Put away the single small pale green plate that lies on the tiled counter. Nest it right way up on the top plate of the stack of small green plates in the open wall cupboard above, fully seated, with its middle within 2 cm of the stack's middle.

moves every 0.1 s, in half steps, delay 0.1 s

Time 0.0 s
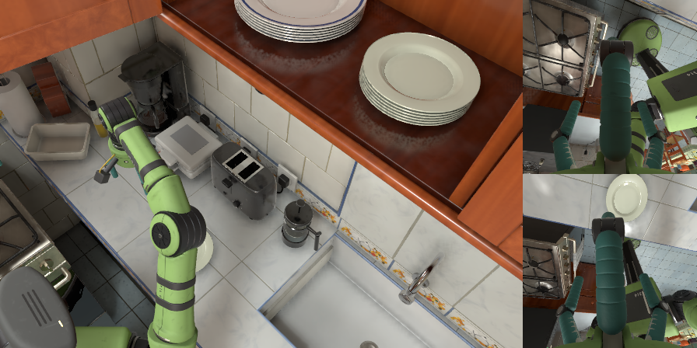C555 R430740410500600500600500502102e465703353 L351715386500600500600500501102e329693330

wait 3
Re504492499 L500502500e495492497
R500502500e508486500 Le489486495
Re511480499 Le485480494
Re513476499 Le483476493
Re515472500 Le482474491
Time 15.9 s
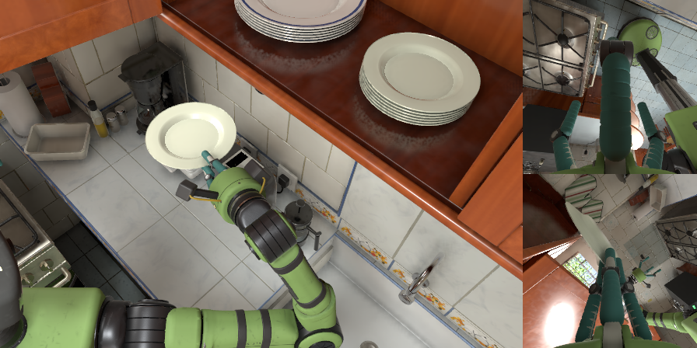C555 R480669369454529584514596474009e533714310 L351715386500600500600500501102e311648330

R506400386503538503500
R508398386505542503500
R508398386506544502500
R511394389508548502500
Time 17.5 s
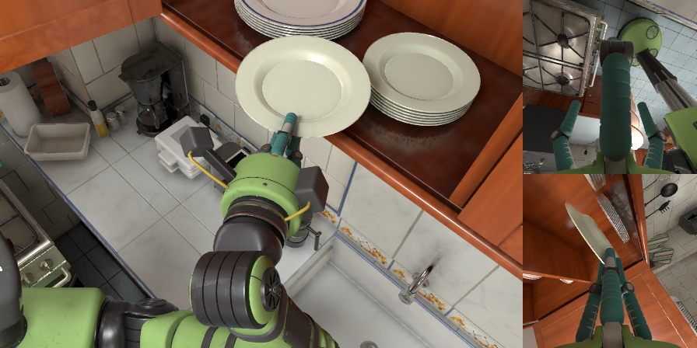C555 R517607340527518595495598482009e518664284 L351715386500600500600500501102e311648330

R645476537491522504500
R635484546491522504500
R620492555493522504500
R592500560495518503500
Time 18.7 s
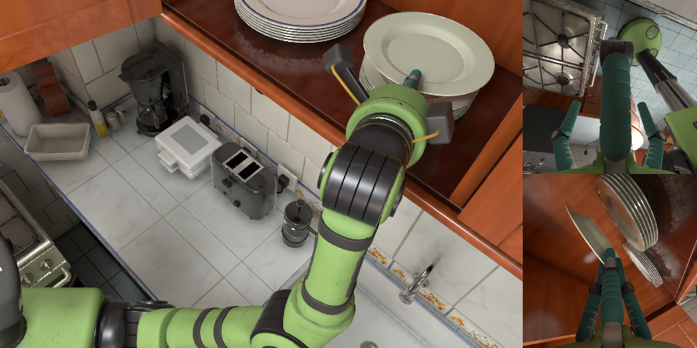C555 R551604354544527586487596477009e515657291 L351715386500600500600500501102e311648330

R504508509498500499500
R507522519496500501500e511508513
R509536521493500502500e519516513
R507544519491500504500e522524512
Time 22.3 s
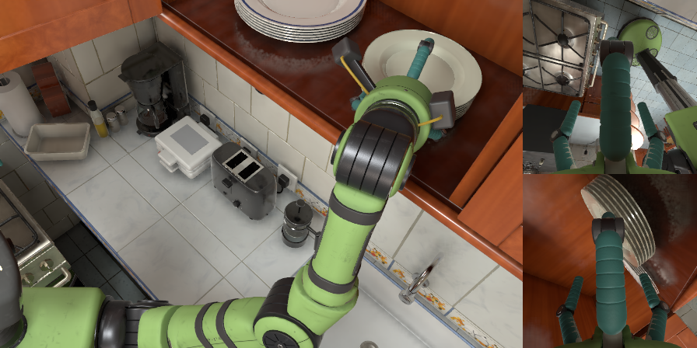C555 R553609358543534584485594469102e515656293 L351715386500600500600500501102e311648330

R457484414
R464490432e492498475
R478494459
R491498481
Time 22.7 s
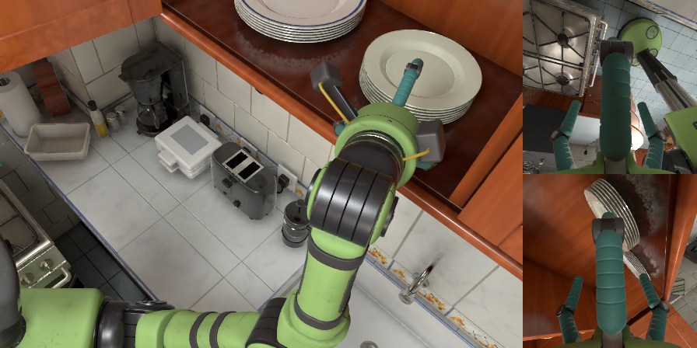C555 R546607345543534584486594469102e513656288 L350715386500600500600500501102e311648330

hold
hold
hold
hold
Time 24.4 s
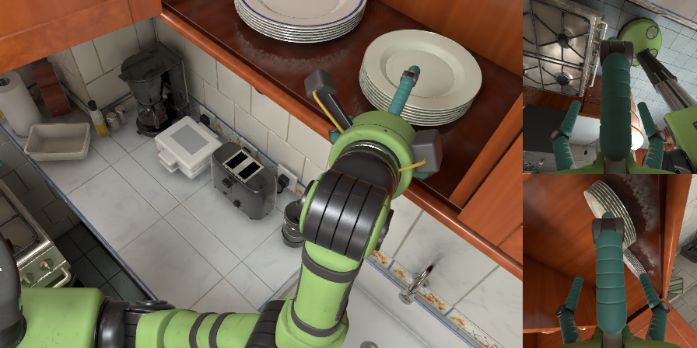C555 R545606344543534584485594469102e513656288 L351715386500600500600500501102e311648330

done
